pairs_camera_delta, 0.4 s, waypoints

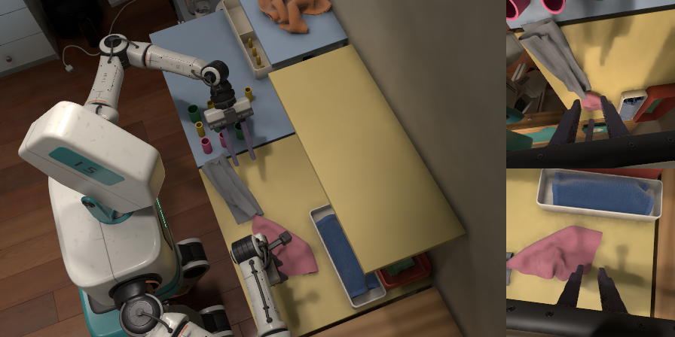R 74 278 1487, 34 34 88, 32 83 -45, 30. L -26 -29 1586, 30 89 35, 93 -35 10, 40. Base. Camera 1515, -9 -47 -88

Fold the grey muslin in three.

R: position x=+5 y=+13 z=+45 rotation rx=+2.3 ry=+11.1 rz=+5.8 | L: position x=+0 y=+0 z=+0 | base forward=+0 left=+0 turn_left=+0.0
